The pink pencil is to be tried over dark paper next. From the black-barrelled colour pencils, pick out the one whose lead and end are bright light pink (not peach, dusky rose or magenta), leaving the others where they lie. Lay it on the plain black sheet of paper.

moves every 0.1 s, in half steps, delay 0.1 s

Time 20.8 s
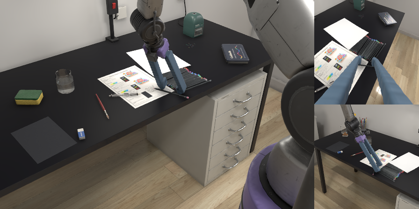C535 R517686549524585547589500453059e513498460

R482496501502500500500
R488498490504500503500
R495498483503498505500
R501498474
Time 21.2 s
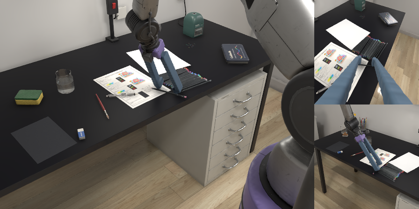C535 R513686550524584548588502453059e510499460

R504500470500498502500
R503500472
R503500472
R506500471
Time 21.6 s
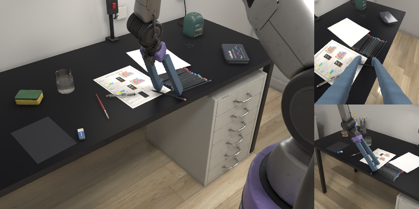C535 R513686545522584549589503455059e510496458

R504500470
R504500470498502500500
R503500474
R504500478
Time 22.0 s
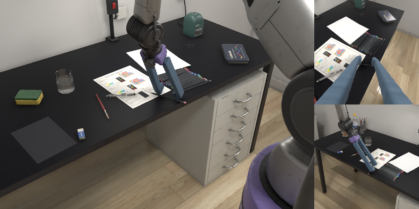C535 R513686538522585548589503455059e508495456

R505500485
R504500491
hold
hold
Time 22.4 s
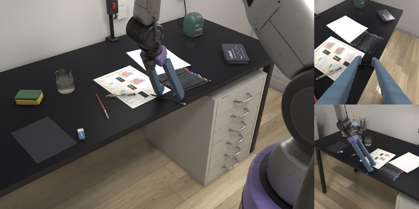C535 R514686536523585548589502455058e508494455

hold
hold
R502498498
R502496500500500502496
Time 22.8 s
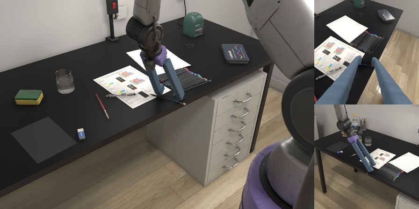C535 R514686536523585548589502454058e508494455

R502494502
R498492510502502502500
R493492513
R485494513502502500500
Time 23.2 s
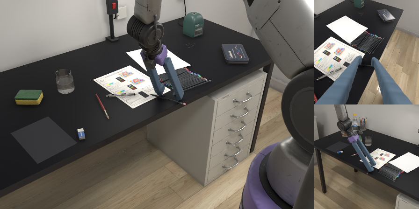C535 R514686537522585548589503454054e509494455

R481496515500504500500
R481496513
R489500506
R496502499
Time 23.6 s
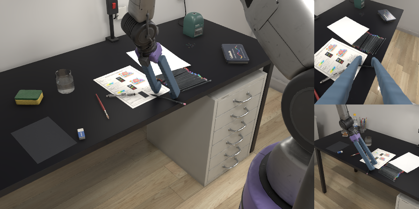C535 R510686540523585547588502452054e507495455

R497500493502500500500
R498498489
R497498481500498500500
R499498475500496500500
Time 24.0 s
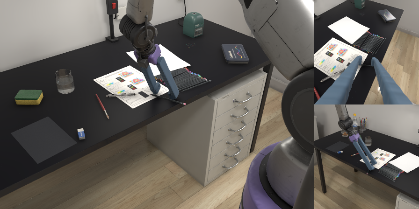C535 R509686539523585548588503452054e505496455

R501498474500496500500
R503498474
R505498474
R503498472
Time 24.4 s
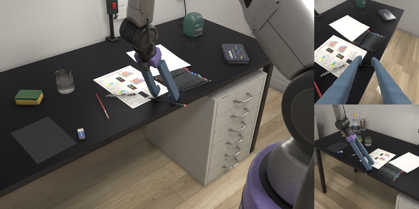C535 R509686533522584549589503455054e504494453

R502498476
R504498480
R503498486
R502498490
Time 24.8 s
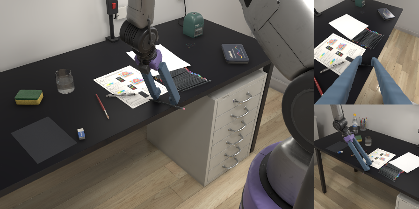C535 R509686529522585548589503454054e503493451

hold
hold
hold
hold
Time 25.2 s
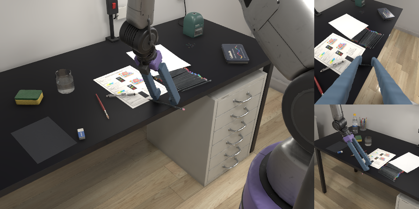C535 R509686528522585548589502454054e503493451

R502496500
R504490503
R506480503
R508470501
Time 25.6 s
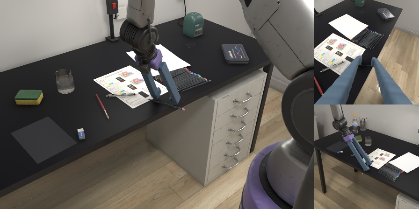C535 R510685528522585548589502454054e504493451

R513464496500494500500
R516460491500486500471
R518470489502478500500
R516484491502472500500
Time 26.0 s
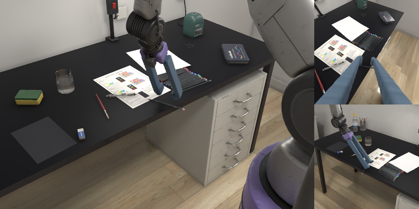C535 R512678527519585550592503461036e508486448

R514494490502470500500
R514496488500470500500
R512498488500468498500
R514500490502468498500
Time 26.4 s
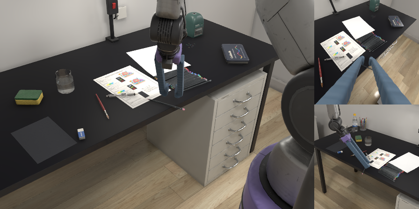C535 R515677525508584553598503481025e517482450

R512500488502466500500
R512500488500466502500
R512500490500466500500
R512500488502466500500
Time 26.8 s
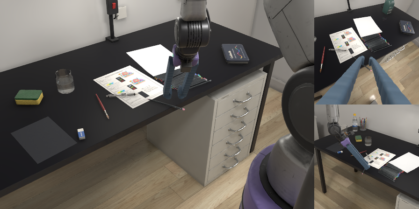C535 R518678523495584555600503506025e527482455

R512500488502466500500
R512500488500466500500
R512500490500466500500
R512500488502466502500
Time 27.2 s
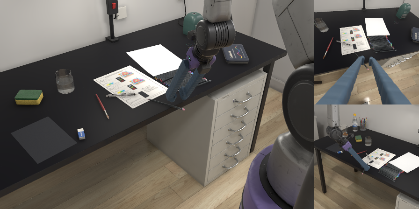C535 R520678520480583552594501534025e541482460

R512500488502466502500
R512500488500466500500
R512500488500466500500
R514500488500466502500
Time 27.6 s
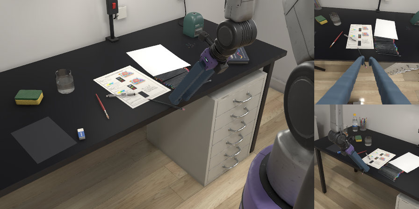C535 R523679518467583546582501557025e556484464

R514500488500466502500
R513502486502466500500
R512502488502466500500
R512502488500466500500
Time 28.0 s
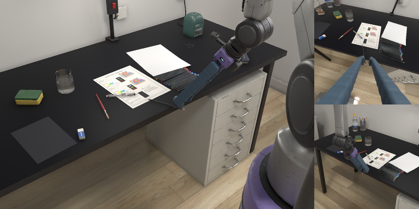C535 R525680515456582537564500576025e570485466

R512504490500470500500
R510508492500476500500
R505508495500486500500
R501506496
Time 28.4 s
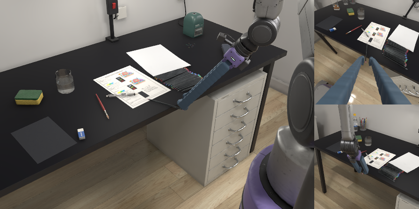C535 R528682513450582527548500588025e579488468

R498504498
hold
hold
hold
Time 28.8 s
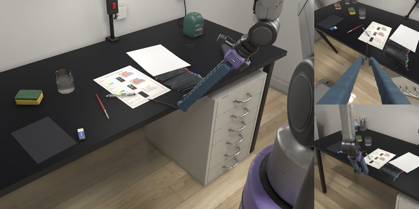C535 R528683513449582526547500588025e579489469

R498498500
R494500501
R489504502
R485508503500498500500
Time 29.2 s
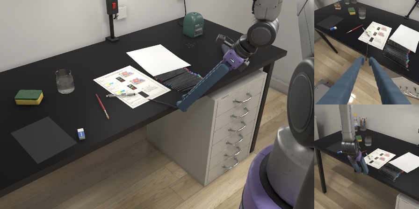C535 R527683513449582527547500588025e579489469

R483512505
R485514505
R489512504
R493508503
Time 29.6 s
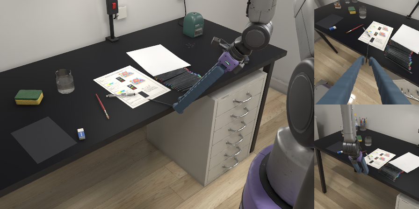C535 R523687514449582526546500589025e576492471

R496504501
R498502502
hold
hold
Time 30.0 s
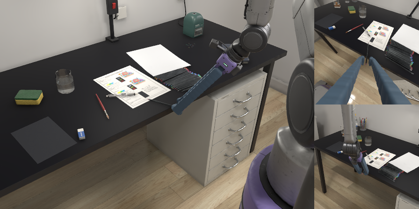C535 R522688515449582526546500589025e575494473

hold
R500498498502500500475
hold
R500496498500500500500
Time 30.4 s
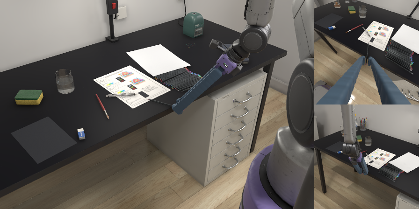C535 R522688515449582527546500589006e575494473

hold
hold
R502498500
hold
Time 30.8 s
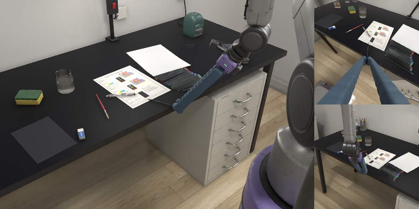C535 R522688515449582526546500589004e575494473

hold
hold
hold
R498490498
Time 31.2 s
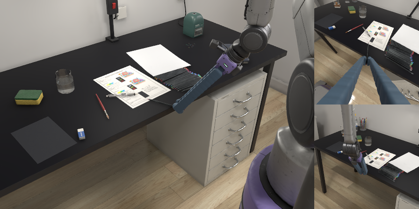C535 R522688515449582526546500589004e575494473

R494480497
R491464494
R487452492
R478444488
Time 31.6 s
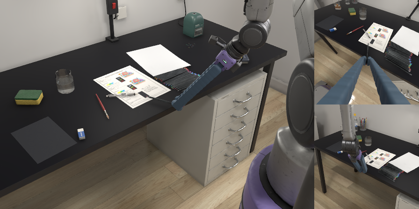C535 R521683514449582527546500589005e574491470

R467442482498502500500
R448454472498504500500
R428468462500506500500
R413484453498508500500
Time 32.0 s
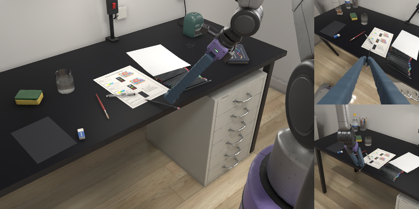C535 R511673509451583527548500587000e566480462

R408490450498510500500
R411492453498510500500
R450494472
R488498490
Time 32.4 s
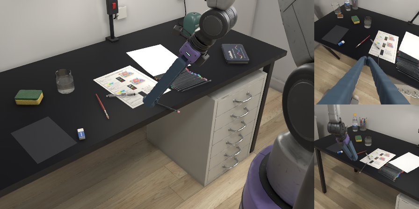C535 R492671500455584530555500584000e545475455

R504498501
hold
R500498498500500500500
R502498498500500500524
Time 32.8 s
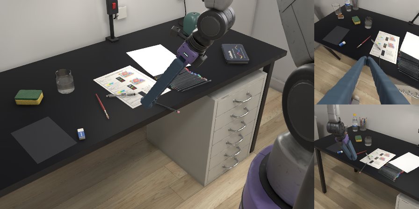C535 R492671499454584530555500584000e544475454

R506496499
R518498503
R535500509
R549504511502502500500
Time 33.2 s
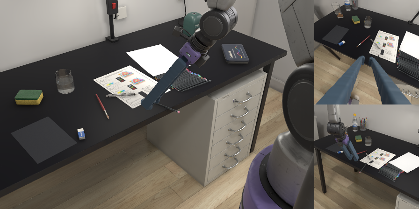C535 R494671500454584530555500584024e545475455

R566506517502502502500
R580506519502502502500
R586506520
R582510518502502500500
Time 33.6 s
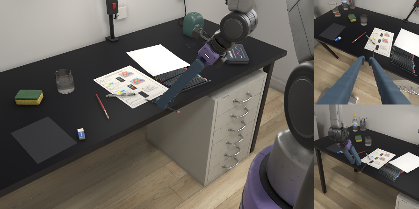C535 R510673504453582531556500583024e558478459

R564516518
R543524518500502500500
R518528514
R498528510
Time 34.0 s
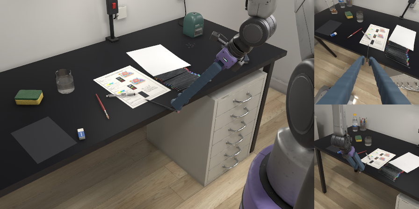C535 R521677507452582532556501583024e571483464

R491520506
R493512503
hold
hold
